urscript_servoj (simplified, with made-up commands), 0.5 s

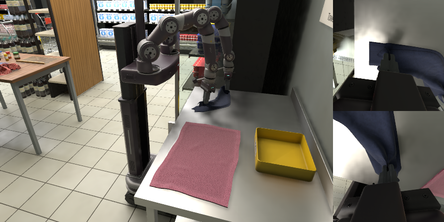R joints -32 44 23 101 -2 17 -3, 350 -12 914, -8 -6 -100, 60 -80 0, 4. L joints 6 45 25 92 1 15 -4, 458 233 915, 4 0 -100, 6 -100 0, 3. Torso joints 827. Base. Camera 521 -1278 1533, -28 83 -48, 95 31 -2
right: servoj([-0.5554, 0.7621, 0.4085, 1.7638, -0.0377, 0.3041, -0.0482])
right: rq_move(245)
left: servoj([0.1110, 0.7792, 0.4381, 1.6122, 0.0138, 0.2661, -0.0670])
left: rq_move(246)
set_torso([0.827])
set_base([0.000, 0.000, 0.0000])

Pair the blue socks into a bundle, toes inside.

right: servoj([-0.5840, 0.8197, 0.4618, 1.7588, -0.0531, 0.1997, -0.0264])
right: rq_move(255)
left: servoj([0.1369, 0.8393, 0.4764, 1.6048, 0.0074, 0.2133, -0.0632])
left: rq_move(255)
